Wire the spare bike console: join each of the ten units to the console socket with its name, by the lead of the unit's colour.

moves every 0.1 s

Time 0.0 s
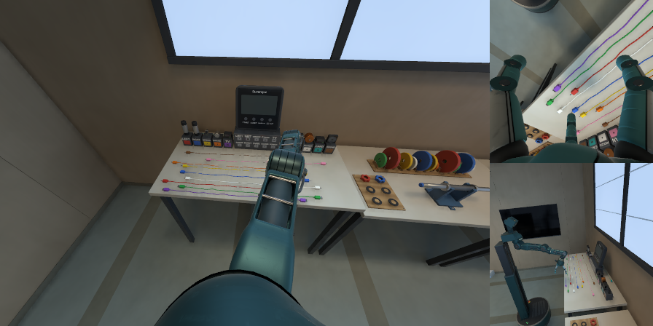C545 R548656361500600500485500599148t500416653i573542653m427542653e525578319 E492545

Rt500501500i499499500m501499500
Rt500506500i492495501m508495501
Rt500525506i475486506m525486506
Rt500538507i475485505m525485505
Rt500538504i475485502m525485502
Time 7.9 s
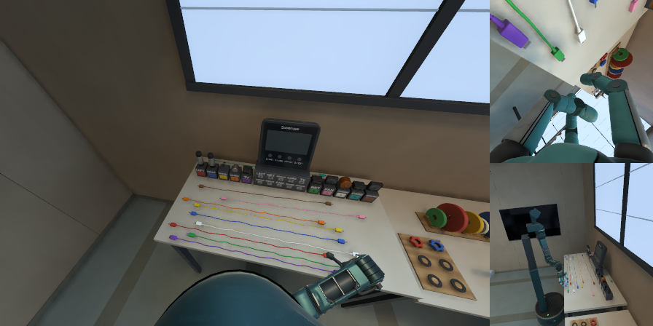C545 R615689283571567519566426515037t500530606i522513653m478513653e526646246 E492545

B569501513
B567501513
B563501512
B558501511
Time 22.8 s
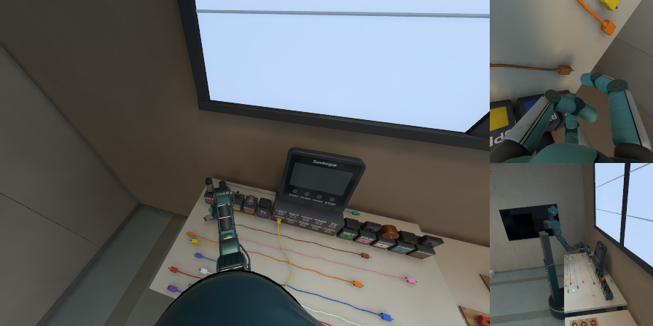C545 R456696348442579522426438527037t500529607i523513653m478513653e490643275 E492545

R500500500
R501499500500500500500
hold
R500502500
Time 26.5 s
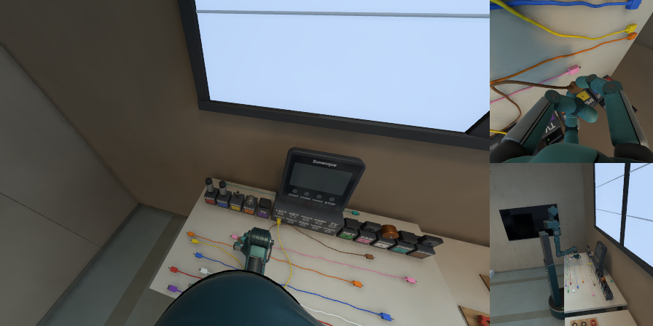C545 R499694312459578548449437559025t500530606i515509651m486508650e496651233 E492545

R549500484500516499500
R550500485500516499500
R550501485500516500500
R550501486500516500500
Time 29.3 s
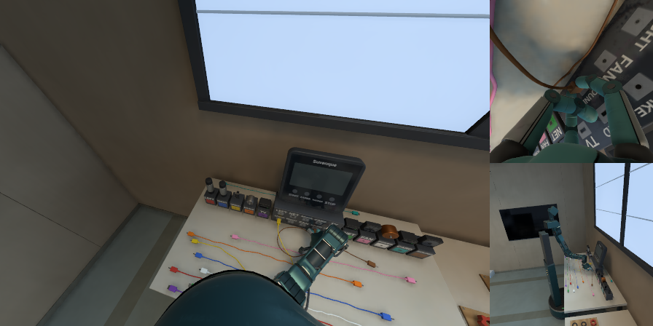C545 R585703325517576563518435574025t500530607i515508650m487508650e526643261 E492545

R505500514502500505500
R504499513500500498500
R504501512497500490500
R504500510500500497500
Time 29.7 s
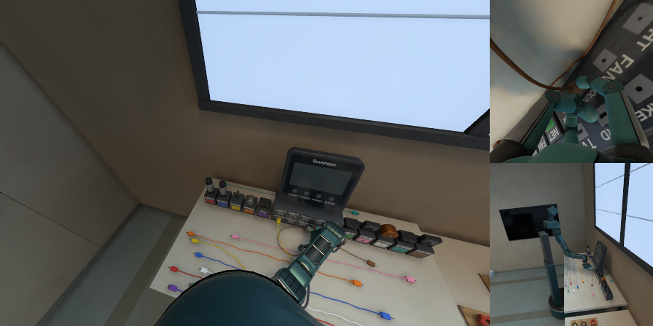C545 R586703328519576561516436575025t500530606i515508649m487508649e527642264 E492545

R504500510503500507500
R504500511501500501500
R503500510498500491500
R502500507499500494500
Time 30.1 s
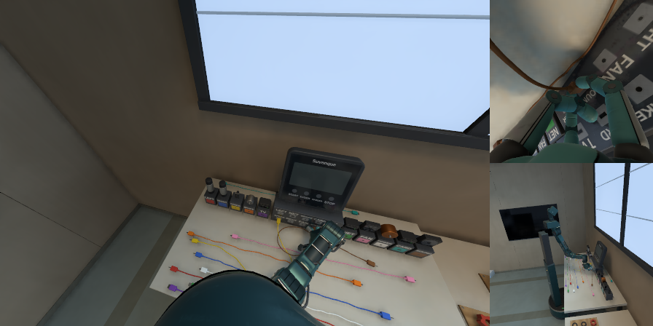C545 R585702328520576561515436575024t500529607i515508649m487508649e526642264 E492545

R502499505502500502500
R502499504
hold
hold
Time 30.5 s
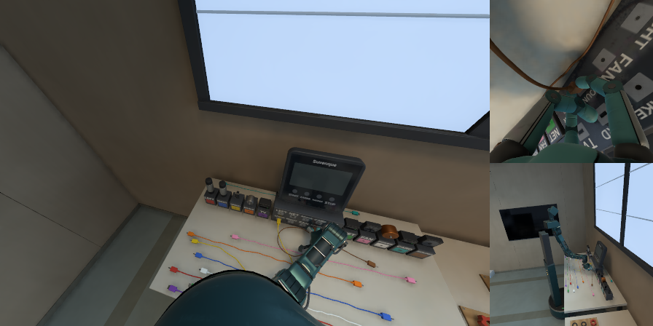C545 R585702327518576563518435574025t500530606i515508650m487508649e527642263 E492545

Ri512507499m489506499
Ri510506498m490506498
R502499505i510506497m490506497
Ri507504501m491505501
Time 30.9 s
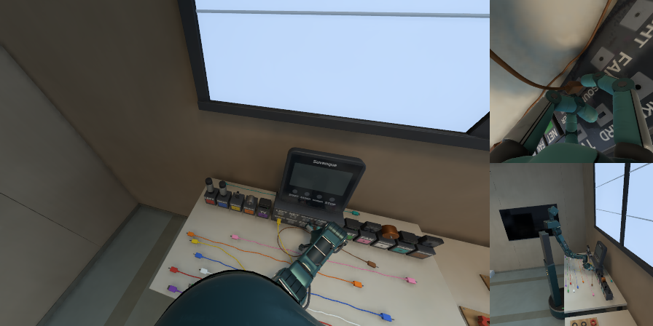C545 R586702327518576563517435574038t500529607i524514647m478513646e527642262 E492545

Ri501501504m498501504
Ri495497504m503498504
Ri490494503m509495503
Ri493496502m510494502
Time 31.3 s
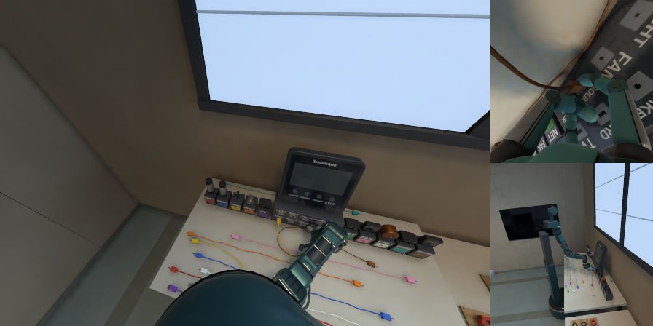C545 R586702328518576563517435574032t500530606i519511652m481511651e527642263 E492545

Ri500500501m501500502
Ri504502500m496502501
Ri508504500m494503500
Ri510506500m491505500
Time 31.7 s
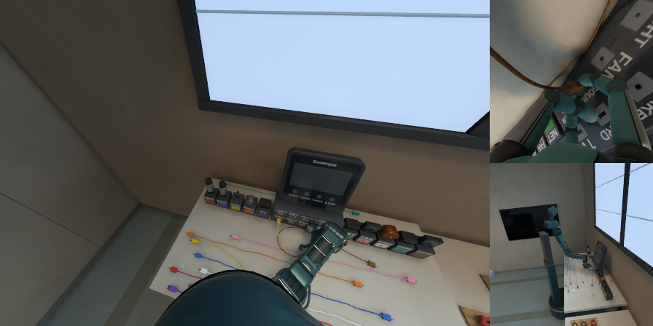C545 R586702327518576563517435574035t500530606i522513652m480511652e527642263 E492545

R499499498500499501500i510506500m489506500
R496492486500498501500m489506500
R493485471500496500500i501501501m492505501
R491482463500490500500i495497501m502499501
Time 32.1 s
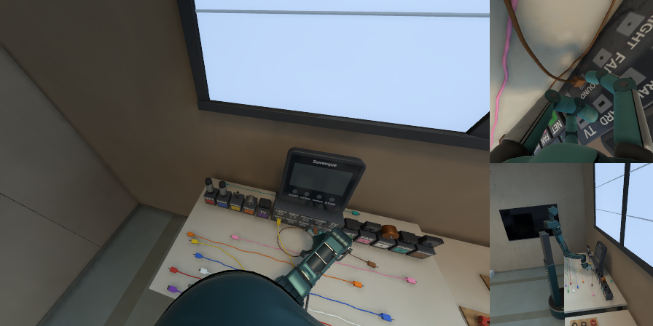C545 R583698319514576564514435575049t500529607i529517652m469518652e524644258 E492545

R489482462499485500500i493496501m507496501
R483484469499483500500
R475487478499482500500i496498500m505497500
R468492489499482500500
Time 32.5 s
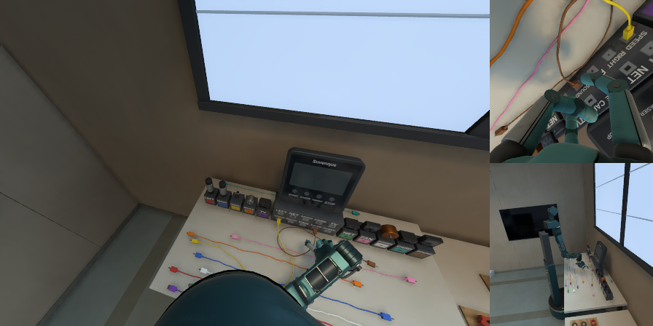C545 R574691307498577564494436576038t500530606i523513653m477513653e519647252 E492545

R463496498499482500500
R461498505500482500500
R462499507500482500500
R462500508500483500500
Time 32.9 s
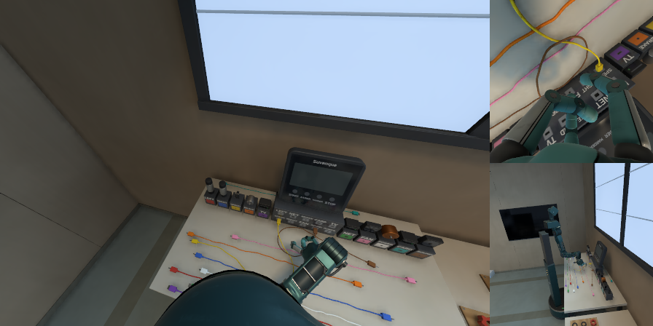C545 R558690309482577561474436573037t500530607i522513653m477513653e512649249 E492545

R462500508499483501500
R462500509499482501500
R462500509500482500500
R461500509500482500500
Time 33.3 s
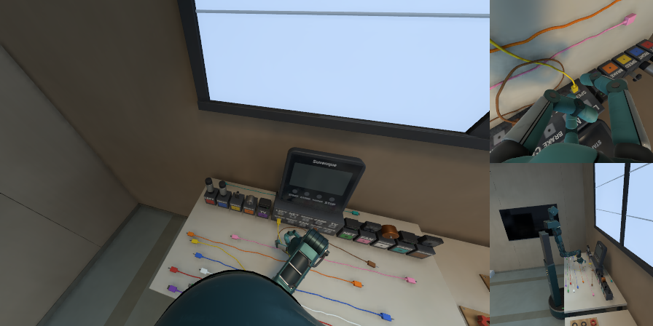C545 R540691312467578553456437564037t500530606i522513653m478513653e507650248 E492545

R461500509500482500500
R462500509500482500500
R462502509499483501500
R461503509499483501500
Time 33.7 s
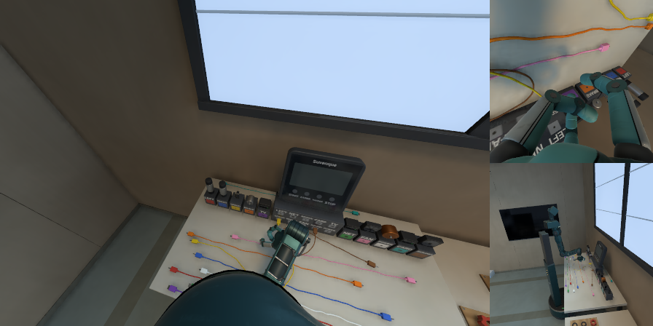C545 R523691316454578541441438551037t500530606i522513653m478513653e504651248 E492545

R461504510500482501500
R461505510500482500500
R462506510500483500500
R462506509500483500500
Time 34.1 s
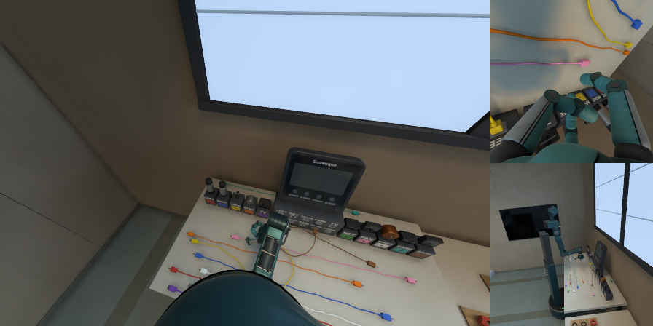C545 R506693320445579528429438534037t500530607i522513653m478513653e502650249 E492545

R462506509500483501500
R465506509500485501500
R471506508500488500500
R483503504
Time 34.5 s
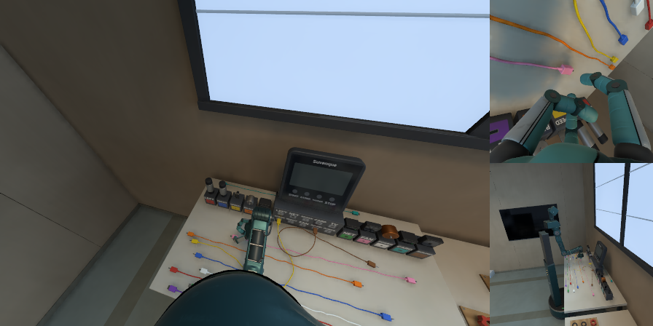C545 R492696323440579515424438519037t500530606i522513653m478513653e500650253 E492545

R494500501500498500500
hold
hold
R501500500
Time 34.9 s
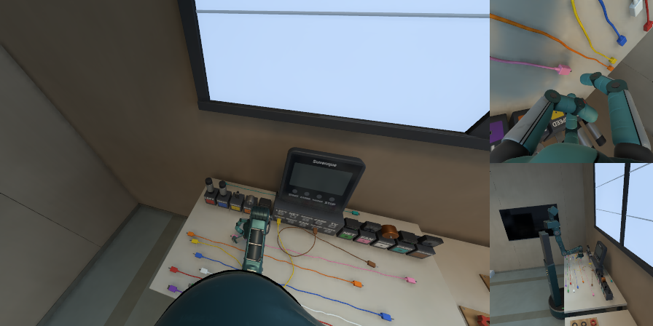C545 R491696323440579515424438519037t500529607i522513653m478513653e500650254 E492545

hold
R499507501
R498518501
R497524501500499500500
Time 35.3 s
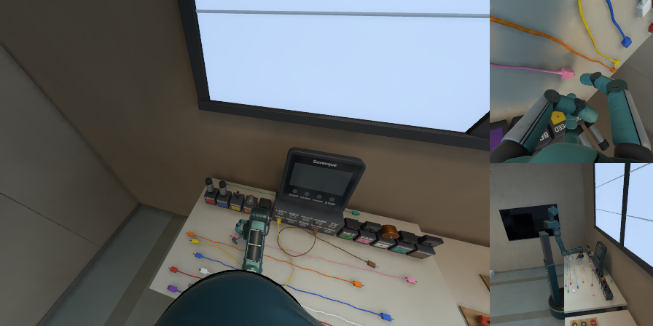C545 R491701323440579515424438519037t500530606i522513653m478513653e500650253 E492545

R497524502
R499520502
R500516501
R500510500
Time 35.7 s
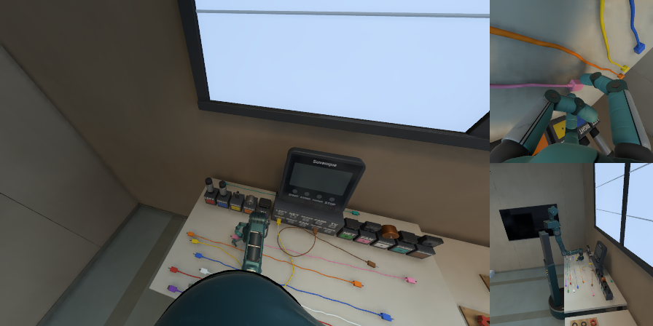C545 R490709324440579514424438518037t500530607i522513653m478513653e500650254 E492545

hold
hold
hold
Ri487492499m513493499
Ri478488488m521488488
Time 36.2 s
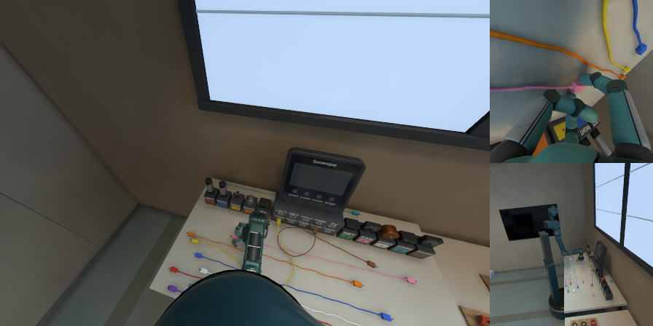C545 R490709324440579514423438518034t500530607i520511653m480512653e500650254 E492545

Ri479488488m521488488
R500501500i479488486m521488486
Ri479488486m520488486
hold
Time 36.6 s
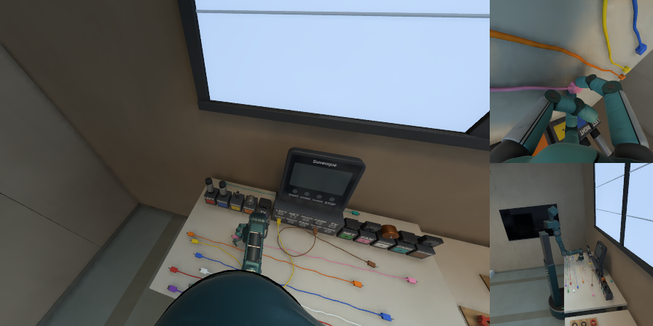C545 R490709324440579514423438518025t500530606i514508651m486508650e500650253 E492545

hold
hold
hold
hold
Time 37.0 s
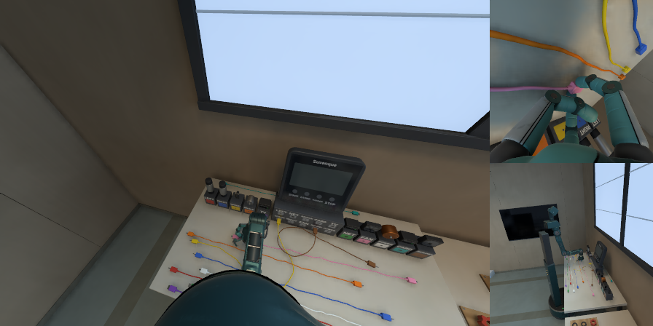C545 R490709324440579514423438518025t500530607i514508651m486508649e500650253 E492545

R502483498500503500500
R505467496500508500500
R513468489500513500500
R521477482500516500500
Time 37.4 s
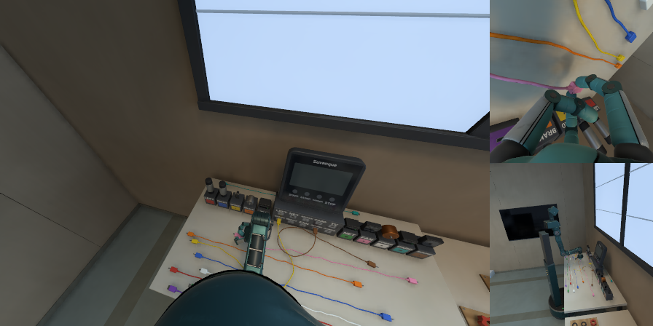C545 R494698320443579523427438528025t500530606i514508651m486508649e500650250 E492545

R527486479500518500500
R530492478500518501500
R531496479501518501500
R531497480501518500500
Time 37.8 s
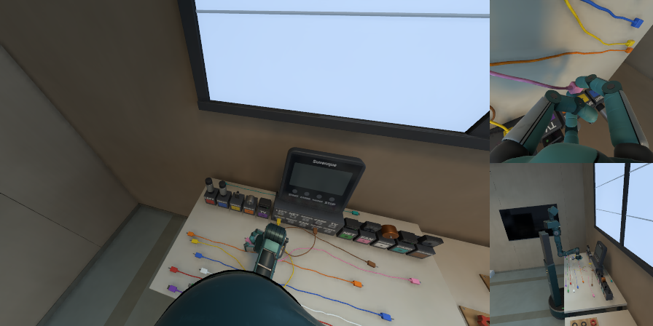C545 R508695312450578539438437546025t500530607i514508651m486508649e498651240 E492545

R532498481500518500500
R532498483500518500500
R533499485500518499500
R534500486500518499500
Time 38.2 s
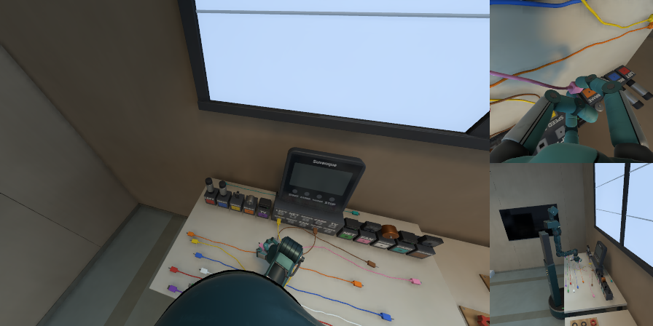C545 R522694305463578551452437561025t500530606i514508651m486508649e495651236 E492545

R535500490500518500500
R535501494500518500500
R535502498500518500500
R535502501500518500500
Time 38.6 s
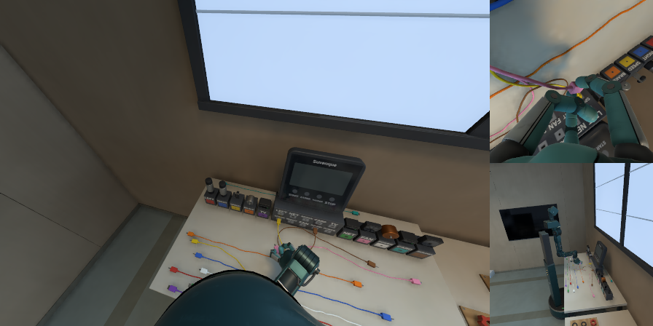C545 R538695303477577559471436571025t500530607i514508651m486508649e496651238 E492545

R535502506500518500500
R534503509500518499500
R533504512500518499500
R531504514500518500500
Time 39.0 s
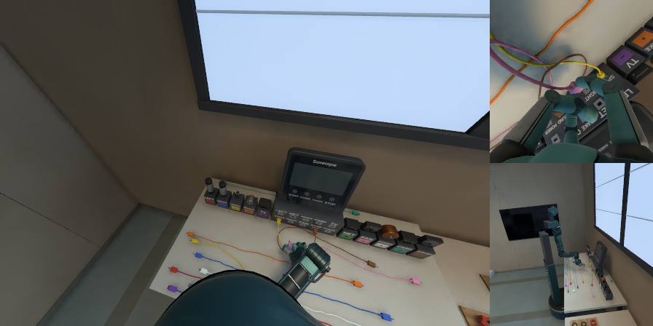C545 R553696307494577564491436576025t500530606i514508651m486508649e502651243 E492545

R530504516501519500500
R529506519501518500500
R526508523500518500500
R521509526500517500500
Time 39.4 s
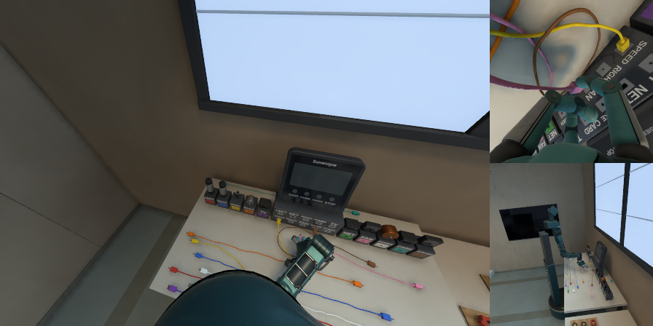C545 R565699316511577563512436576025t500530607i514508651m486508649e510650249 E492545

R515511526500513500500
R508510524500508500500
R503506514
hold
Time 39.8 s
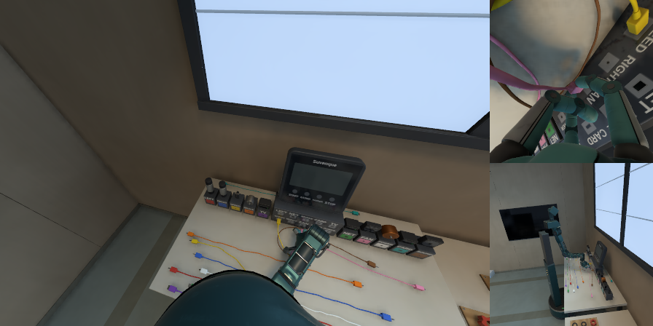C545 R569703324518577562520436574025t500530606i514508651m486508649e514648255 E492545

R500500499
hold
hold
hold
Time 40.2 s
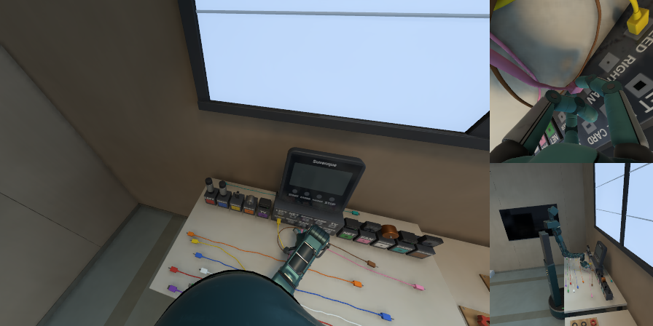C545 R569702324518576562519436574025t500530607i514508651m486508649e515648256 E492545

R501500506501500500500
R502499511502499500500
R504499515
R504499515501500501500
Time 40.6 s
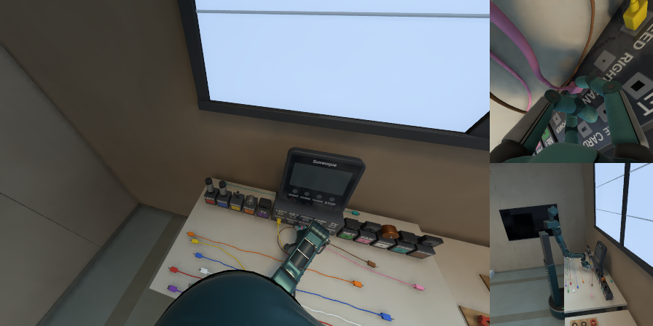C545 R570702329517576563519435573025t500530606i514508650m486508649e516647258 E492545

R504500513501500504500
R504500514502500505500
R504500514500500497500
R503500514498499490500
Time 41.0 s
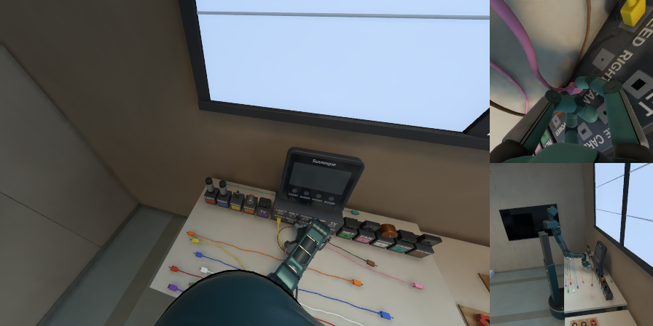C545 R571703331517576563520435573024t500530607i514508649m486508649e519646262 E492545

R504500514500499497500
R505500514503500507500
R504500514502500501500
R504500514499499491500
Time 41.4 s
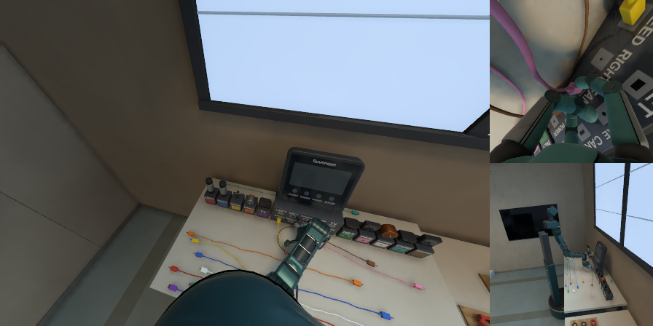C545 R571703332517576563519435573025t500530606i514508649m486508648e519645262 E492545

R502500508499500494500
R501499504502500502500
hold
hold
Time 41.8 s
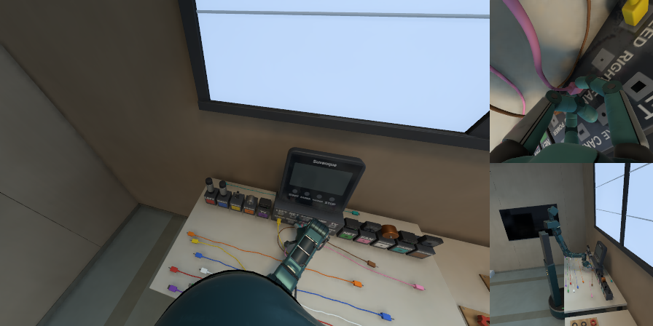C545 R571702331517576563520435573025t500530606i514508649m486508649e518646260 E492545

R501499505i496498497m503498497
Ri510506498m490506498
hold
Ri510506497m490506497
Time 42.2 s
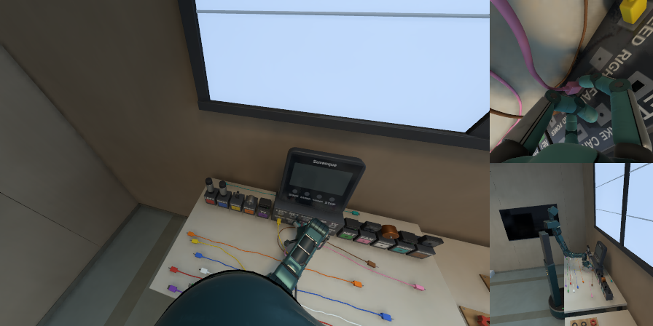C545 R571702332517575564519434573036t500530606i521512647m478513647e518646260 E492545

R500500500i507504501m493504501
Ri502501504m499501505
Ri494496503m508495503
Ri490494502m510494502
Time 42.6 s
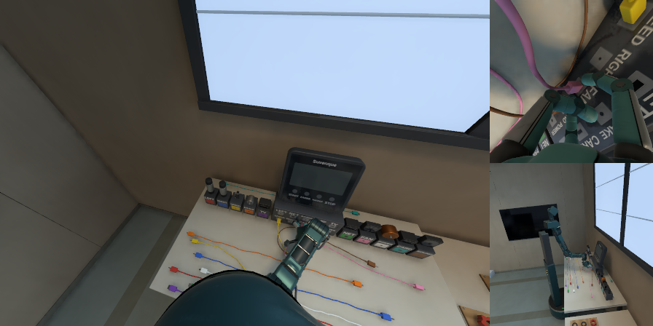C545 R571702332517575564519434573036t500530606i522513650m479512649e518646261 E492545

Ri493496503m508495503
Ri500500502m499500503
Ri504502501m495503502
Ri506504500m490506501
